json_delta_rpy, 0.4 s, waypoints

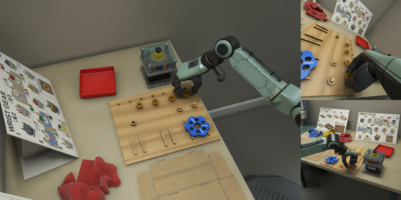R 575 -37 857, 0 0 -100, 92 40 0, 18, tips 20 36 148, 31 74 150, 8 73 150, -13 49 71. Base. Camera 263 716 1786, 34 -53 -77, -85 -52 -2

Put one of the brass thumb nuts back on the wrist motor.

{"arm": {"position": {"x": 0.2, "y": -0.3, "z": 72.9}, "rotation": {"roll": -0.1, "pitch": -0.2, "yaw": -0.2}, "grip": 0.03, "thumb": {"thumb_x": 0.9, "thumb_y": 16.1, "thumb_z": -4.1}, "index": {"index_x": -1.0, "index_y": -8.0, "index_z": -2.0}, "middle": {"middle_x": 0.0, "middle_y": -8.0, "middle_z": -3.0}, "ring": {"ring_x": 0.0, "ring_y": 1.2, "ring_z": -3.6}}, "base": {"forward": 0.1, "left": 0.0, "turn_left": 0.0}}
